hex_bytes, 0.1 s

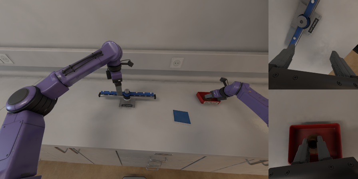R 577 536 510, -5 85 53, 100 0 9, 24. L -97 370 423, 0 100 0, 30 0 -95, 94. Base. Camera 572, 0 67 74, 100 0 0

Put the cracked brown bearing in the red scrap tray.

800800800800800800FFF800800800800800800000800800800
